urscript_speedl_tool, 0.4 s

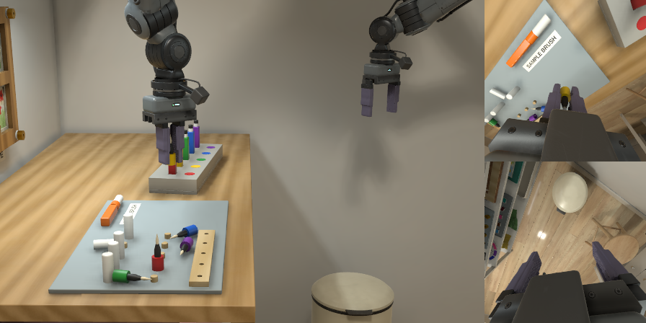R 367 297 1732, 0 100 0, 77 0 64, 94. L -141 314 1270, 0 100 -1, 81 1 59, 19. Base. Camera 437, 0 25 97, 100 0 0

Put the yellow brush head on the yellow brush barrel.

speedl(in_tool([0.000, 0.000, 0.000, 0.00, 0.00, 0.00]), a=5) # right
rq_move(0) # right
speedl(in_tool([0.197, 0.140, -0.046, -0.01, 0.00, -0.62]), a=5) # left
rq_move(221) # left
set_base([0.000, 0.000, 0.000])
